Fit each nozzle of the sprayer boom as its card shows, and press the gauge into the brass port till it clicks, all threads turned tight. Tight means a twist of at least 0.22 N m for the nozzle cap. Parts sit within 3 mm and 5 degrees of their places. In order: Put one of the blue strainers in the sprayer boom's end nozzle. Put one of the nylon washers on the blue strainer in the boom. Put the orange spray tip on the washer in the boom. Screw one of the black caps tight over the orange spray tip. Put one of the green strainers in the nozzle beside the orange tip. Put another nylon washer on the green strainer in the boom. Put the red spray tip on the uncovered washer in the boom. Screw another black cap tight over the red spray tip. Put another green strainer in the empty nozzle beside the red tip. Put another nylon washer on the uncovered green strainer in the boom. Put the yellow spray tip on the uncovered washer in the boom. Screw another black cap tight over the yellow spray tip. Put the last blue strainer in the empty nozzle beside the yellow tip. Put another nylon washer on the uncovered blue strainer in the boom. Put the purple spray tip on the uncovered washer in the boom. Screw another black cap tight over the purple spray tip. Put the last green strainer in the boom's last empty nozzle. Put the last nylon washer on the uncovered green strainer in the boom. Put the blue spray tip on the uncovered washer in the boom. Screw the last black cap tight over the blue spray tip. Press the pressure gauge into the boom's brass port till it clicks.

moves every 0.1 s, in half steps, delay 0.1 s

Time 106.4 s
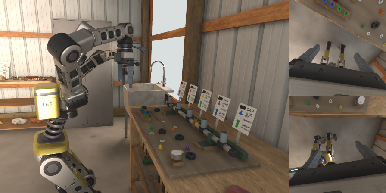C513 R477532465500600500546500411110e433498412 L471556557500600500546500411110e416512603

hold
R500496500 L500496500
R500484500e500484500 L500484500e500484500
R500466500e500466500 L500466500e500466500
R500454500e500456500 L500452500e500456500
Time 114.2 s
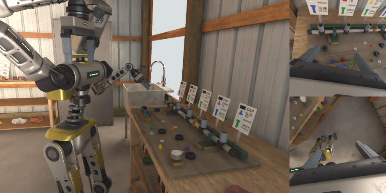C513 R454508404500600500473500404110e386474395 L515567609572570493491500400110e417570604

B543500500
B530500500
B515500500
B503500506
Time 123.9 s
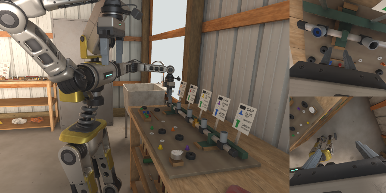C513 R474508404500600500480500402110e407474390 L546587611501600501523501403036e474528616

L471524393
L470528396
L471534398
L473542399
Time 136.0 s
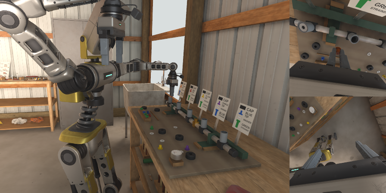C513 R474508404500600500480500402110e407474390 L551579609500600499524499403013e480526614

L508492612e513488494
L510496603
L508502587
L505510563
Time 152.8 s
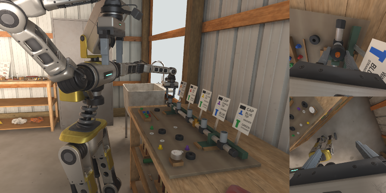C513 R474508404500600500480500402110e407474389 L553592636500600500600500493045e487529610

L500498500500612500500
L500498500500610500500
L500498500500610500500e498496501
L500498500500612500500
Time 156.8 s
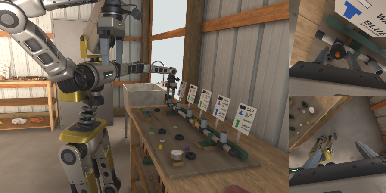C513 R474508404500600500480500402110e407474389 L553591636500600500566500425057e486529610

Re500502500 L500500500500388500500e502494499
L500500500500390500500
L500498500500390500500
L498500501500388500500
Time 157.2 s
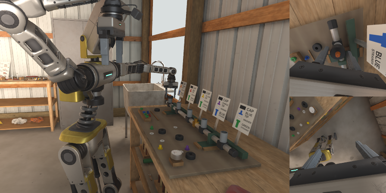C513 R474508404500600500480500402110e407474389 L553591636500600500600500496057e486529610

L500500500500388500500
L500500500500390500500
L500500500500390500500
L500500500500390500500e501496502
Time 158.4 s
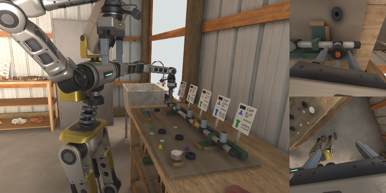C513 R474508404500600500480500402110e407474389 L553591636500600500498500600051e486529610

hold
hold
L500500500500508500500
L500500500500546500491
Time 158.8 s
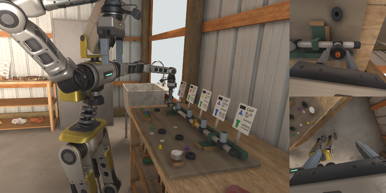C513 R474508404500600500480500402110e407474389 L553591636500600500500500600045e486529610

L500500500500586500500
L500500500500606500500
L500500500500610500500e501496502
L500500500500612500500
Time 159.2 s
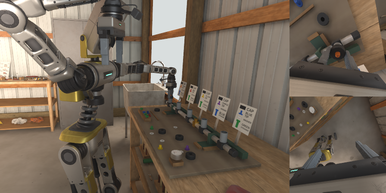C513 R474508404500600500480500402110e407474389 L553591636500600500565500576045e486529610

L500500500500612500500
L500500500500610500500
L499500498500610500500
L499500498500612500500
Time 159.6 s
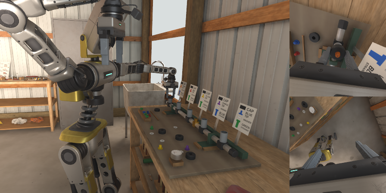C513 R474508404500600500480500402110e407474389 L553591636500600500600500504045e486529610

Re500502500 L499500498500612500500e502494499
L499500498500610500500
L499500498500610500500
L499500498500612500500
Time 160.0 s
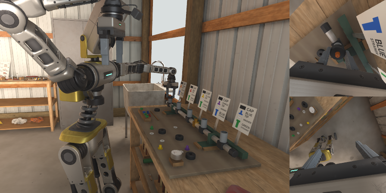C513 R474508404500600500480500402110e407474389 L554592636500600500571500430045e486529610

L499498498500612500500
L499498498500610500500
L497498500500610500500
L497498500500612500500
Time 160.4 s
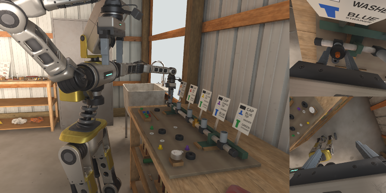C513 R475508404500600500480500402110e407474389 L554592636500600500497500400045e486529611

L497498500500612500500
Re500502500 L498498501500610500500e502494499
L498498501501610502500
L498498501500610500500
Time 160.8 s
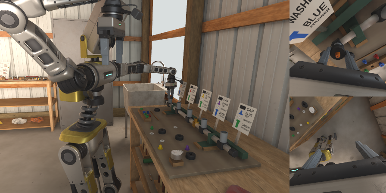C513 R474508404500600500480500402110e407474389 L554592636500600500425500434045e486529610

L498498501500610500500
L498498501500612500500
L498498501500612500500
L498498501500610500500
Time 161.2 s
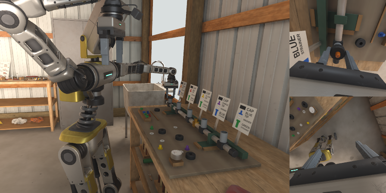C513 R474508404500600500480500402110e407474389 L553592636500600500401500510045e486529611

L500498500500610500500
L500498500500610500500e500494503
L500498500500604500500
L500498500500566500500
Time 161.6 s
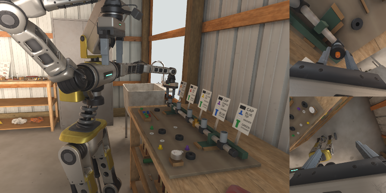C513 R474508404500600500480500402110e407474389 L553592636500600500438500578045e486529610

L500496500500524500500
hold
hold
L500496500500454500512
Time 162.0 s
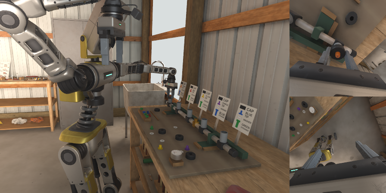C513 R474508404500600500480500402110e407474389 L553592636500600500446500584045e486529611

L500496500500410500500
L500496500502392499500
L500500500500390500500
L500502500500388500500
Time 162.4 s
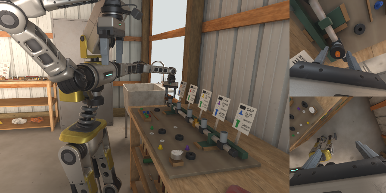C513 R474508404500600500480500402110e407474389 L553591636500600500404500527057e486529611

L500502500500388500500e503496500
L500500500500390500500
L500500500500390500500
L500502500500390500500
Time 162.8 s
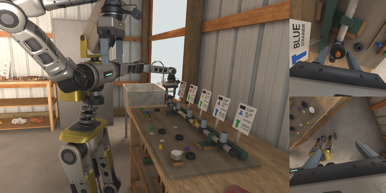C513 R474508404500600500480500402110e407474389 L553591636500600500415500448057e486529611

L500500500500390500500
L499500498500390500500
Re500502500 L499500498500388500500e502494499
L500500500500388500500
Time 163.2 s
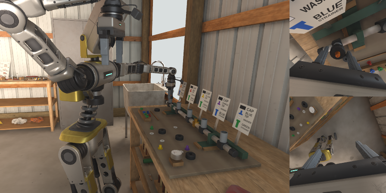C513 R474508404500600500480500402110e407474389 L553592636500600501480500402057e486529611

L501498502500390500500
L500500500500390500500
L500500500500390500500
L500500500499390498500
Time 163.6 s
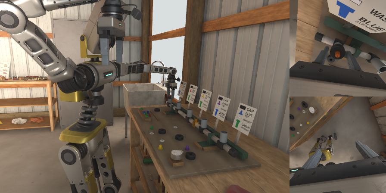C513 R474508404500600500480500402110e407474389 L553591636499600500558501418057e487529610

L500500500499390498500
L498500501500388500500
Re500502500 L498500501500388500500e502494499
L500500500500390500500
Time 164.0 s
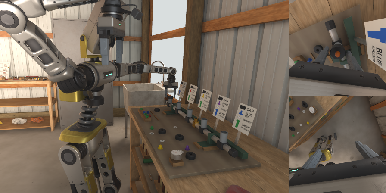C513 R474508404500600500480500402110e407474389 L553592636500600500599500487057e486529610

L502498499500390500500
L500500500500390500500
L500500500500390500500
L500500500500390500500
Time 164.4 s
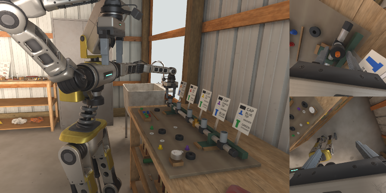C513 R474508404500600500480500402110e407474389 L553591636500600500578500563057e486529610

L500500500500388500500
Re501500502 L500500500500388500500e500494500
L500500500500396500500
L500500500500436500500
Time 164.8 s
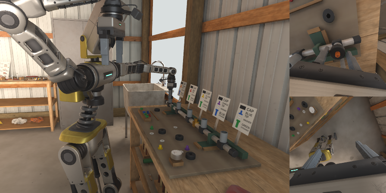C513 R474508404500600500480500402110e407474389 L553591636500600500508500600057e486528610

L500500500500476500500
L500500500
hold
L500500500500502500482
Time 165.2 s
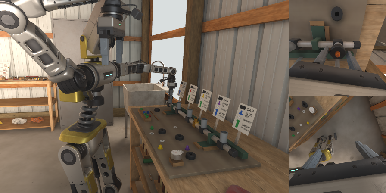C513 R474508404500600500480500402110e407474389 L553591636500600500497500600057e486528610

hold
hold
hold
L500500500500508500500
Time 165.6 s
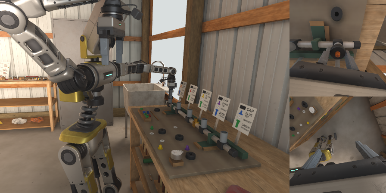C513 R474508404500600500480500402110e407474389 L553591636500600500498500600045e486528610

L500500500500544500500
L500500500500584500490
L500500500500604500500
L500500500500608500500
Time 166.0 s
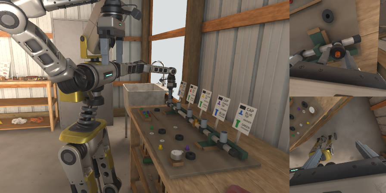C513 R474508404500600500480500402110e407474389 L553591636500600500548500588045e486529610

L500500500500608500500
L500500500500608500500
L500500500500608500500e501494502
L499500498500608500500
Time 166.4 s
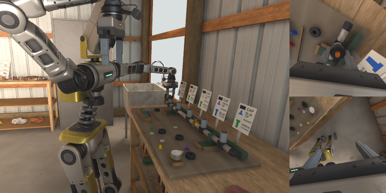C513 R474508404500600500480500402110e407474389 L553592636500600500596500527045e486529610

L499500498500608500500
L499500498500610500500
L499500498500610500500
L499500498500608500500
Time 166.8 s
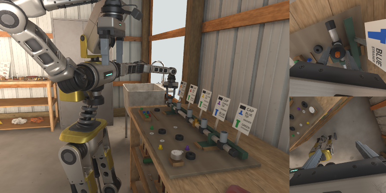C513 R474508404500600500480500402110e407474389 L554592636500600500586500449045e486529610

L499498498500608500500
L499498498500608500500
Re500502500 L499498498500608500500e500494500
L497498500500608500500
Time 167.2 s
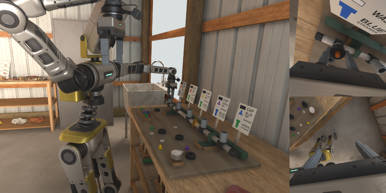C513 R474508404500600500480500402110e407474389 L554592636500600500524500403045e486529610

L497498500500610500500
L497498500500610500500
L498498501500608500500
L498498501500608500500
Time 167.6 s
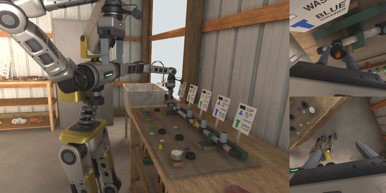C513 R475508404500600500480500402110e407474389 L554592636500600500447500415045e486529611

L498498501500608500500
L498498501500608500500
Re501500502 L498498501500608500500e502494499
L498498501500604500500
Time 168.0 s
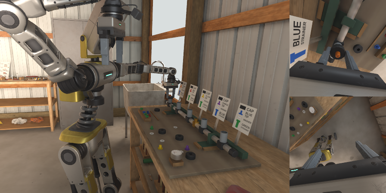C513 R474508404500600500480500402110e407474389 L553592636500600500402500479045e486529611

L498498501501580502500
L500498500501554502500
L499498498500542500500
L499498498500536500500
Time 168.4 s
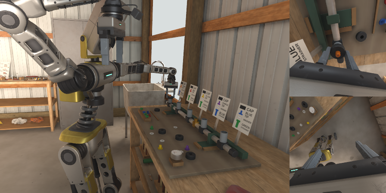C513 R475508404500600500480500402110e407474389 L554592636500600500402500521046e486529610

L499498498500526500500
hold
hold
L499498498500504500511
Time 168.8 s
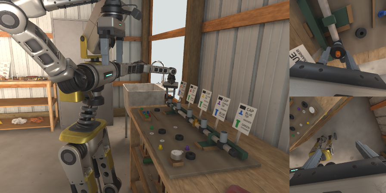C513 R474508404500600500480500402110e407474389 L554592636500600500405500530045e486529611

hold
hold
hold
L500498500500502500500
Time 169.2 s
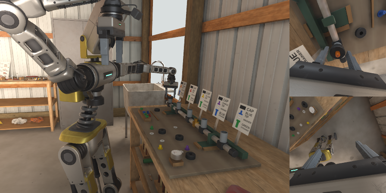C513 R474508404500600500480500402110e407474389 L553591636500600500405500532056e486529611

L500480500
L496460498500496500500
L476450490500468500500
L449454480500438500500
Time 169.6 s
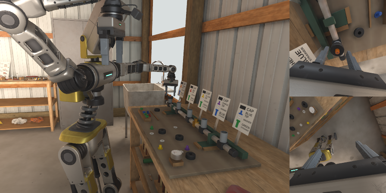C513 R475508404500600500480500402110e407474389 L551584635500600500403500523056e483528612

L421474472500424500500
L407494466498420501500
L400508463498420501500
L402514462498422501500e396516513
